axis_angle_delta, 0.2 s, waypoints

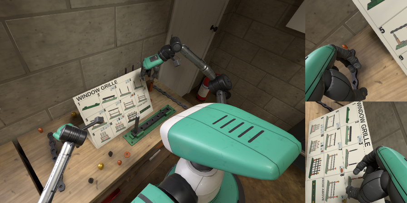R 531 -199 292, 8 -5 -100, 53 84 0, 14, tips 15 26 125, 15 68 126, 7 44 74, -10 40 66, -21 39 59. L 524 233 153, 1 -1 -100, -100 1 -1, 40, tips 15 -20 124, 24 -74 126, 6 -74 126, -10 -40 66, -21 -39 60. Base. Camera 98 321 815, 41 -57 -71, -71 -69 15

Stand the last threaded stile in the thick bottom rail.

right position: 2.8 -4.7 0.4; rotation: -0.18 -0.07 -0.98 9.2; gripper: 1.4; thumb: 0.0 0.0 0.0; index: 0.0 0.0 0.0; middle: 0.0 0.0 0.0; ring: 0.0 0.0 0.0; little: 0.0 0.0 0.0
left position: 0.0 0.0 0.0; gripper: 3.9; thumb: 0.0 0.0 0.0; index: 0.0 -0.1 0.0; middle: 0.0 -0.1 0.0; ring: 0.0 0.0 0.0; little: 0.0 0.1 0.0
base: 0.0 0.0 0.0
